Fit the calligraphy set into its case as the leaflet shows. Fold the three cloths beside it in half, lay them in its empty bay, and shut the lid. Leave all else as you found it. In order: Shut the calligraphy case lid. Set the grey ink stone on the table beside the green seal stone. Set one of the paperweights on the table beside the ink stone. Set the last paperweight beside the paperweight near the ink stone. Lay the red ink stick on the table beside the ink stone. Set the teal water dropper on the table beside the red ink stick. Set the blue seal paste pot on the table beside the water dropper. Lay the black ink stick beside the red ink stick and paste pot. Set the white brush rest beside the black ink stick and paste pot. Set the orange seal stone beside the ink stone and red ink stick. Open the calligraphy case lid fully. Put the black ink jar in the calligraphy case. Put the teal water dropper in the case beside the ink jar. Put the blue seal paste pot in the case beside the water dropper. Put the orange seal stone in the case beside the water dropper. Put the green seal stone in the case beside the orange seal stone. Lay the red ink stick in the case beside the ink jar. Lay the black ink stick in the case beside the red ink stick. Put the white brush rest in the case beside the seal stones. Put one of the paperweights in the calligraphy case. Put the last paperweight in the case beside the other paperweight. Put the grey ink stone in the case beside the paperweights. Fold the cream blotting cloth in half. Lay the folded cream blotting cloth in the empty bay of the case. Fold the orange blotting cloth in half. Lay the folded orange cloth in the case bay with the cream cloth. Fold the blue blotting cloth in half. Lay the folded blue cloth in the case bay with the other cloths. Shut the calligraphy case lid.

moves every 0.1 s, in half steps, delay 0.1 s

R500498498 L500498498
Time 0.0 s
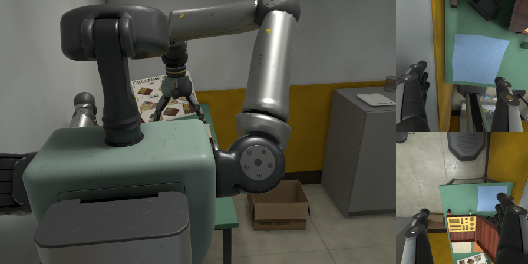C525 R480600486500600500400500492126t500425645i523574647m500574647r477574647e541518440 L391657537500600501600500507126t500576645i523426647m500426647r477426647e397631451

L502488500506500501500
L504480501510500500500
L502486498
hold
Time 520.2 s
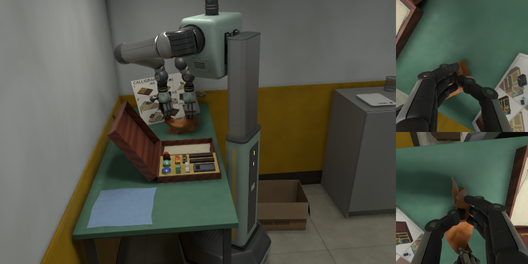C525 R483683704500600500505500400000t500498643i523513646m500513650r477513647e483574767 L445681706500600500434500575000t500500642i523486647m500485647r477486646e409579650

L496464497500518500500
L496466497500516500500
L496468497500514500500
L498474498500512500500
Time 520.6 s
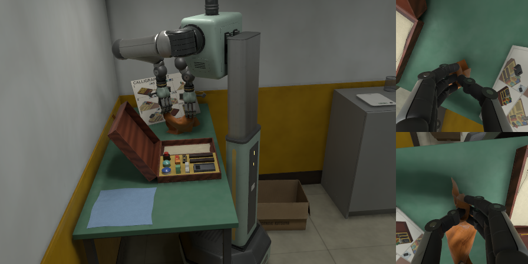C525 R483683704500600500505500400000t500498643i523513646m500513650r477513647e483574767 L444673705500600500445500583000t500500642i523486647m500485647r477486646e408574649

hold
hold
hold
hold
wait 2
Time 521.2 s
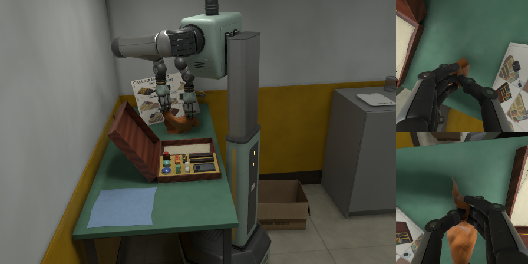C525 R483683704500600500505500400000t500498643i523513646m500513650r477513647e483574767 L443671705500600500448500585000t500500642i523486647m500485647r477486646e407571649

Rt500497500i500496501m500496497r500496500 L500496498500502500500e500488502
Rt500485502i500500501m500499496r500500499 L500494498e501484504
Rt500479502i500504500m500502495r500504500 L500492498500502500500e500480502
Rt500476501i500508499m500508496r500509500 L500492498500502500500e500480502
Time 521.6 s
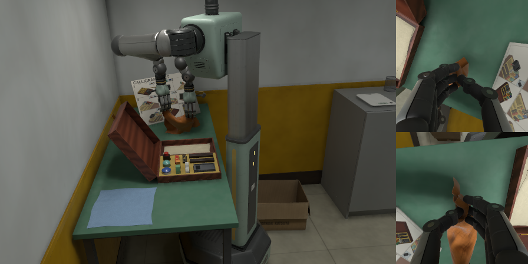C525 R483683704500600500505500400003t500491644i523512647m500512647r477511646e483574767 L443670705500600500449500586000t500500642i523486647m500485647r477486646e407570649

Rt500485500i500510500m500511500r500511500 L500490498500504500500e500484502
Rt500490500i500511500m500512502r500511500 L498486498500504500500
Ri500510500m500510502r500510500 L498484498500506500500
Rt500497500r500506500 L498480498500508500500
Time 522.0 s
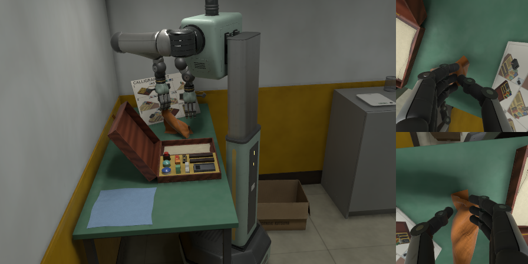C525 R483683704500600500505500400033t500473645i523523647m500523646r477523646e483574767 L443668705500600500451500587000t500500642i523486647m500485647r477486646e407566650

Rm500503500 L498472498500510500500
L498464498500512500500
R502498498 L498460498500512500500
R504496501 L496456497500514500500e500456498
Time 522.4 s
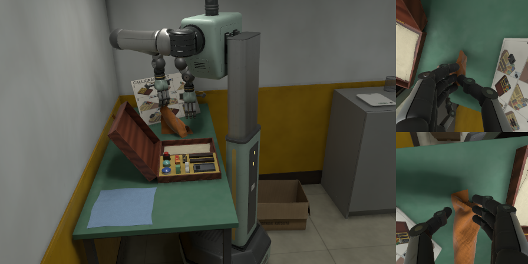C525 R483683704500600500505500400039t500471645i523528646m500528647r477528646e483574767 L442661705500600500460500591000t500500642i523486647m500485647r477486646e407560649

R506494501 L498456498500514500500e504440501
R510494502 L498454498500514500500
R512492504 L499454496500516500500
R512490504 L498454498500516500500
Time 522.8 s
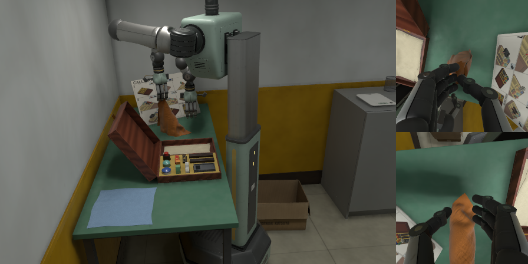C525 R485682705500600500505500400039t500471645i523528646m500528647r477528646e483573767 L442652705500600500469500595000t500500642i523486647m500485647r477486646e407551648

R512490504 L498456498500514500500
R513488506 L498454498500514500500e505454493
R513488506 L498454498500514500500e511442494
R513488504 L498454498500516500500e509450491
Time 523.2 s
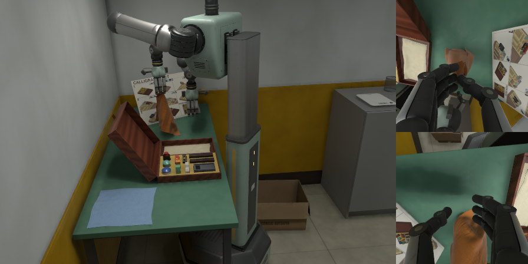C525 R487680706500600500505500400039t500471645i523528646m500528647r477528646e485572769 L441643705500600500480500598000t500500642i523486647m500485647r477486646e408543647

R513490504 L498454498500516498500e506464489
R512490502e519508517 L498456498500514498500
R510492502e523516518 L499464496500510500500
R510494504e518510513 L499474496500508500500
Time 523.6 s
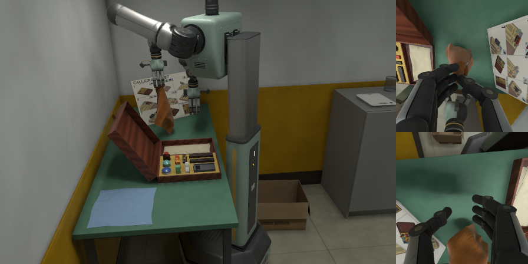C525 R490678708500600500505500400039t500471645i523528646m500528647r477528646e489572772 L440632705500600500491500600000t500499642i523486647m500484648r477486646e409532644

R508494503e513504508 L500482498500506500500
Re507502505 L500488498500504500500
L502492498
hold
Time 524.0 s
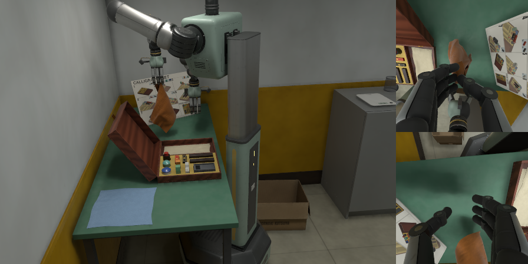C525 R491677708500600500505500400039t500471645i523528646m500528647r477528646e490573773 L440630705500600500495500600000t500499642i523486647m500484648r477486646e410531643

hold
L501500496
hold
hold
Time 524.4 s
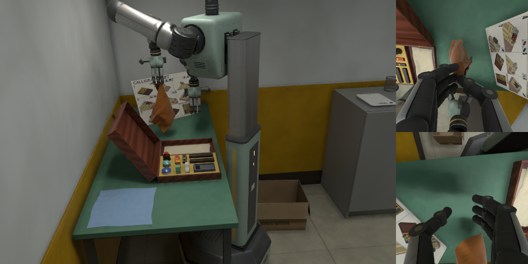C525 R491677708500600500505500400039t500471645i523528646m500528647r477528646e490573773 L440630705500600500495500600000t500499642i523486647m500484648r477486646e410531643

hold
L503500496
hold
hold
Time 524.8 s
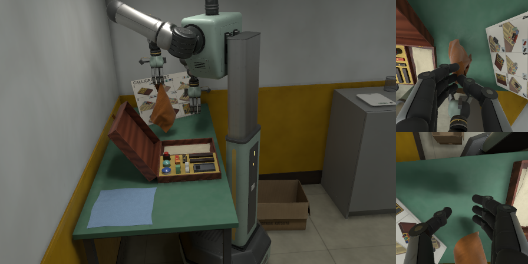C525 R491677708500600500505500400039t500471645i523528646m500528647r477528646e490573773 L440630704500600500495500600000t500499642i523486647m500484648r477486646e410531643

hold
hold
hold
hold
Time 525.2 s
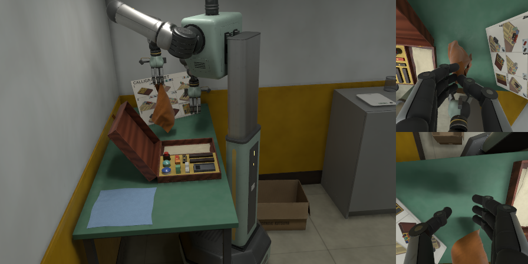C525 R491677708500600500505500400039t500471645i523528646m500528647r477528646e490573773 L440630704500600500495500600000t500499642i523486647m500484648r477486646e410531643

hold
hold
hold
hold
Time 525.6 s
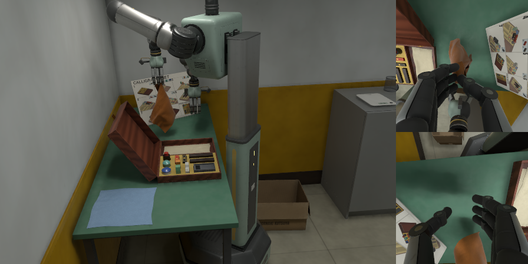C525 R491677708500600500505500400039t500471645i523528646m500528647r477528646e490573773 L440630704500600500495500600000t500499642i523486647m500484648r477486646e410531643

hold
hold
hold
hold
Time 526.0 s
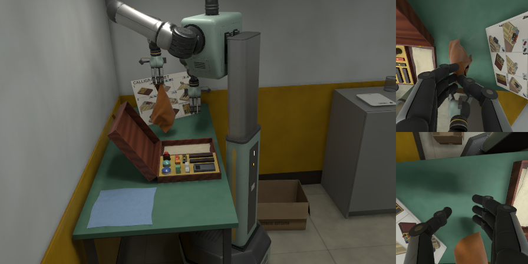C525 R491677708500600500505500400039t500471645i523528646m500528647r477528646e490573773 L440630704500600500495500600000t500499642i523486647m500484648r477486646e410531643

hold
hold
hold
hold
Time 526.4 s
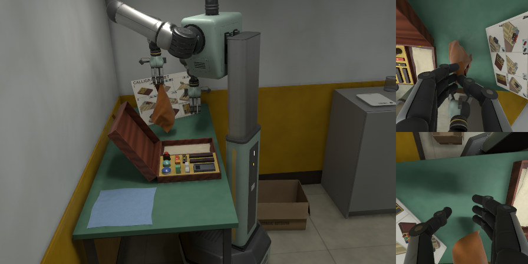C525 R491677708500600500505500400039t500471645i523528646m500528647r477528646e490573773 L440630704500600500495500600000t500499642i523486647m500484648r477486646e410531643

hold
hold
hold
hold
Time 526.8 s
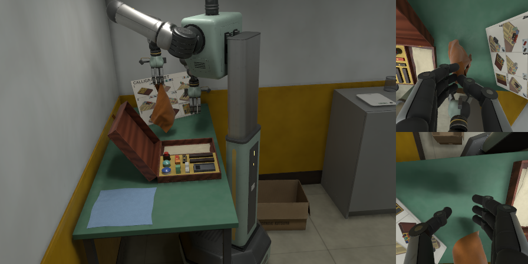C525 R491677708500600500505500400039t500471645i523528646m500528647r477528646e490573773 L440630704500600500495500600000t500499642i523486647m500484648r477486646e410531643

hold
hold
hold
hold
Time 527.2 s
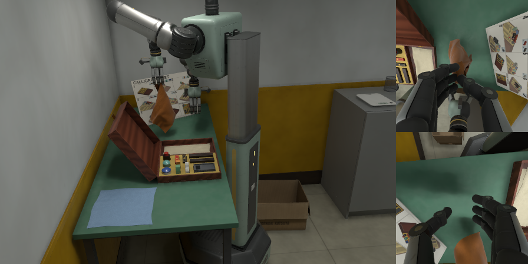C525 R491677708500600500505500400039t500471645i523528646m500528647r477528646e490573773 L440630704500600500495500600000t500499642i523486647m500484648r477486646e410531643

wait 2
Rt500503500i500497500m500497500r500497500
R500498498500498502500t500505500i500495500m500495500r500495500 L500498498500502500500
R500496498498496502500t500502500i500499500m500499500r500499500 L500498498500506500500
R498496500497496504500t500505499i500498500m500498500r500498500 L502498498500508500500
R496496501497496504500t500501500 L503498496500510500500
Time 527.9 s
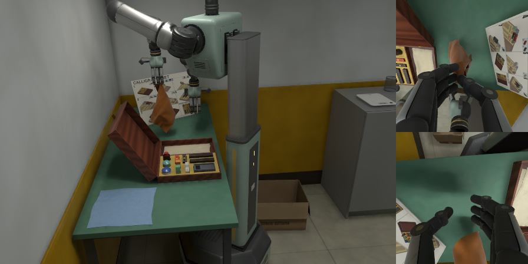C525 R490677708499600499507499400033t500474645i523525646m500525646r477524646e491573774 L440630704501600500497500600000t500499642i523486647m500484648r477486646e410531643

R496496501497494506500t500503500 L503498496500512500500
R493496503497492506500t500507498i500496499m500496499r500496499 L500498498500516500500
R491496503495490507500t500501500i500499500m500499500r500499500 L500500498500518500500
R489494502495490507500t500498500 L500500498502520500500
